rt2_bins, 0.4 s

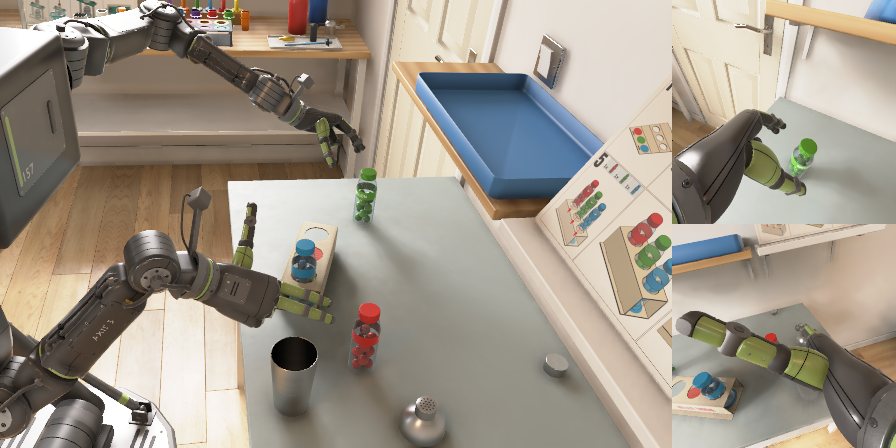R 483 -103 956, 20 67 -72, 96 -29 0, 96, tips 123 4 33, 26 143 97, 4 153 102, -10 38 59, -27 36 54. L 574 431 924, 59 -40 -71, -56 -83 0, 89, tips 15 5 125, 24 -99 126, 7 -99 125, -10 -40 66, -22 -39 59. Base. Camera 578 -835 1610, -1 82 -57, 99 7 9

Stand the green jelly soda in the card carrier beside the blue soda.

0 128 128 128 128 128 128 0 128 128 128 128 128 128 128 128 128 128 128 128 128 128 128 132 135 126 129 128 132 17 128 128 128 128 128 128 128 128 128 128 128 128 128 128 128 128 128 128
